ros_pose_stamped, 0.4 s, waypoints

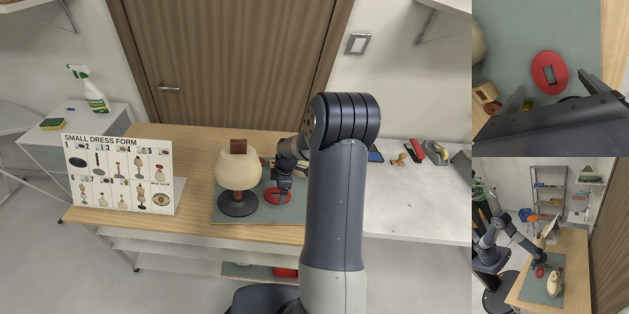R 523 28 862, -1 0 -100, -100 -9 1, 108. Base. Head 5 46. Camera 22 160 1555, 69 6 -72, 9 -100 0
pose: {position: {x: 0.5226, y: 0.0285, z: 0.8616}, orientation: {x: 0.739, y: -0.674, z: -0.001, w: 0.004}}
gripper: {position: 0.1082}
base: {forward: 0.0000, left: 0.0000, turn_left: 0.000}
head: {pan: 0.086, tilt: 0.803}

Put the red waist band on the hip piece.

pose: {position: {x: 0.5233, y: 0.0296, z: 0.8222}, orientation: {x: 0.739, y: -0.674, z: -0.001, w: -0.002}}
head: {pan: 0.084, tilt: 0.803}
